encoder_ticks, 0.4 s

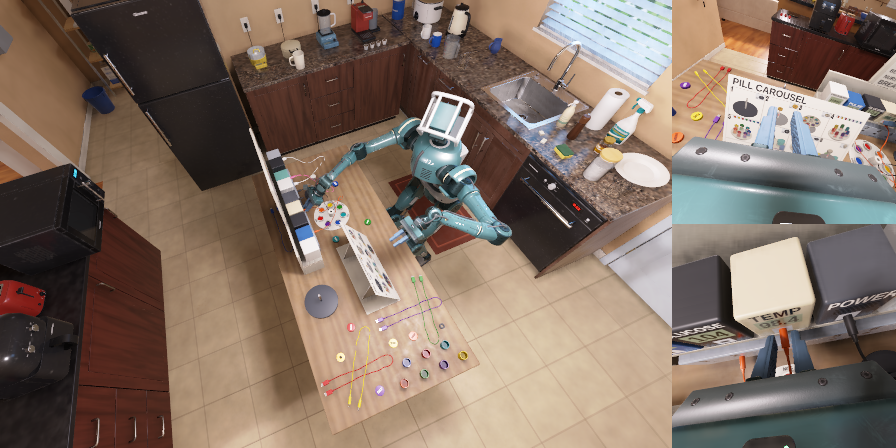R joints 79 14 -71 45 46 -59 39, 761 -168 141, 66 -5 -75, -7 -100 1, 21. L joints 110 84 -90 125 56 -57 52, 515 355 353, 91 0 -41, 0 -100 1, 21. Torso joints 384. Base. Camera 940 841 1508, -17 -51 -84, -90 44 -8
2946,2203,1237,2555,2571,1373,2490,21,3297,3006,1024,3469,2682,1402,2637,21,384,0,0,2048

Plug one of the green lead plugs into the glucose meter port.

2996,2288,1224,2744,2551,1299,2576,21,3297,3006,1024,3469,2682,1402,2637,21,384,0,0,2048
